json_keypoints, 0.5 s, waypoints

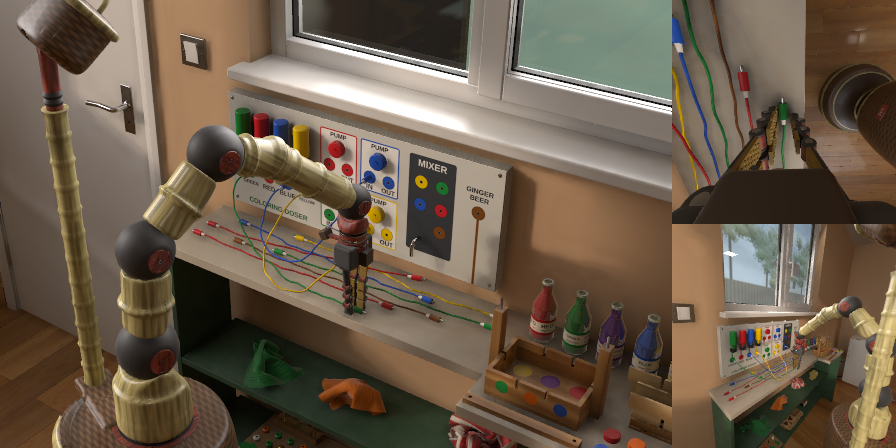R 570 58 20, 1 0 -100, -93 -37 -1, 20. Base. Camera -512 -1530 1346, 47 73 -50, 84 -54 0
{"arm": {"points": [568.4, 57.3, 140.1, 588.2, 65.0, 20.3, 550.8, 50.1, 19.9]}, "base": [0.0, 0.0, 0.000]}

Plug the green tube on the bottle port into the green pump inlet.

{"arm": {"points": [568.6, 56.9, 137.8, 584.0, 63.1, 17.9, 555.2, 51.5, 17.6]}, "base": [0.2, 0.1, 0.000]}
